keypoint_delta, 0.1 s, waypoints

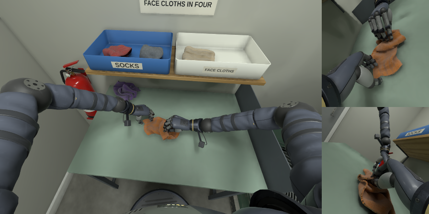R 29 645 349, -63 77 11, -76 -64 13, 0, tips 14 40 125, 21 51 126, 4 49 126, -13 47 121, -28 49 110. L -88 662 418, 6 100 2, -93 7 -36, 40, tips 15 -19 125, 21 -75 126, 4 -74 125, -12 -75 121, -28 -77 109. Base. Head -6 52. Camera 1489, 0 78 62, 100 0 0

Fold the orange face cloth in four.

R499500500t507540478i498480491m501488493r500500500l500501500 L503506499499499501491503495t500500500i500500500m500500500r500500500l500501500 B500500500 E499500
